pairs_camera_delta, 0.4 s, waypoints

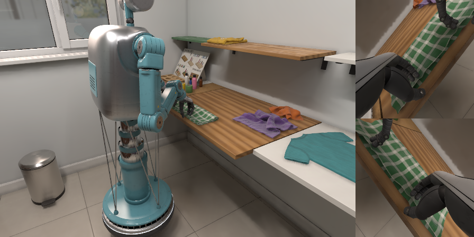R 50 -25 1325, 2 91 41, 71 -31 64, 30, tips 15 24 125, 21 69 125, 4 70 125. L -47 -92 1475, 2 91 41, -97 12 -23, 30, tips 15 -24 124, 21 -69 125, 4 -70 125. Base. Camera 1328, -2 -91 -41

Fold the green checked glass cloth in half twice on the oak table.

R: position x=+24 y=-52 z=-30 rotation rx=-7.5 ry=-11.4 rz=+1.7 grip=+1 thumb thumb_x=+0 thumb_y=-1 thumb_z=+0 index index_x=+0 index_y=+1 index_z=+0 middle middle_x=+0 middle_y=+0 middle_z=+0 | L: position x=+17 y=-58 z=-16 rotation rx=-1.0 ry=+5.3 rz=+13.0 grip=+1 thumb thumb_x=+0 thumb_y=+0 thumb_z=+0 index index_x=+0 index_y=+0 index_z=+0 middle middle_x=+0 middle_y=+0 middle_z=+0
